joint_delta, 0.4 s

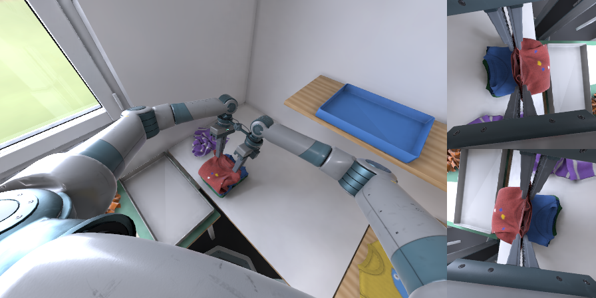R joints 60 11 -80 84 79 -80 8, 526 90 923, -24 26 -94, 83 -44 -33, 6. L joints 62 28 -77 78 80 -100 -68, 582 195 923, -35 4 -93, -83 44 33, 7. Torso joints 876. Base. Head 18 52. Camera 129 24 1594, 58 19 -79, 31 -95 0

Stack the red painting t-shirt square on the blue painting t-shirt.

R483494521398547508395499 L508419481338495485433499 B500500500
